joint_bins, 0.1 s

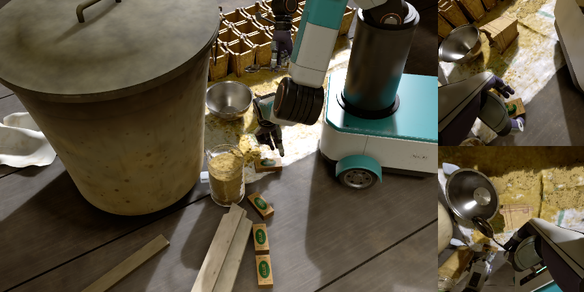R joints 48 59 -90 108 60 -21 139, 318 -106 226, 3 95 -30, -10 -30 -95, 0, tips 15 41 121, 24 53 121, 6 55 122, -8 29 64, -17 31 56. L joints 37 39 -79 88 30 -41 4, 265 145 84, -36 30 -88, -42 79 44, 53, tips 15 -13 122, 23 -82 123, 6 -82 123, -9 -31 79, -19 -32 71. Torso joints 6. Camera 184 1193 1204, 18 -67 -72, -98 -21 -4

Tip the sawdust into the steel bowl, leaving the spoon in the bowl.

128 128 128 128 128 128 128 0 128 128 128 128 128 128 128 128 128 128 128 128 128 128 128 129 129 125 125 127 140 119 147 128 128 128 128 128 128 128 128 128 128 128 128 128 128 128 128
